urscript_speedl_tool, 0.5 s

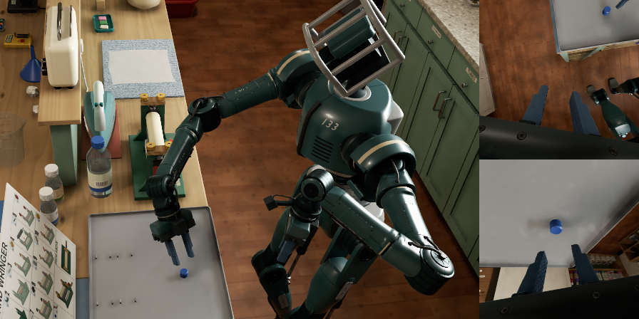R -33 1348 1145, 35 84 -41, 76 0 65, 38. L 210 1159 1019, -24 96 -12, 17 16 97, 34. Base. Camera 2286, 6 65 76, 100 -9 0

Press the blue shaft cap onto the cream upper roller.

speedl(in_tool([0.029, -0.002, 0.062, 0.00, 0.00, 0.00]), a=5) # right
rq_move(167) # right
speedl(in_tool([0.000, 0.000, 0.000, 0.00, 0.00, 0.00]), a=5) # left
rq_move(177) # left
set_base([0.000, 0.000, 0.000])
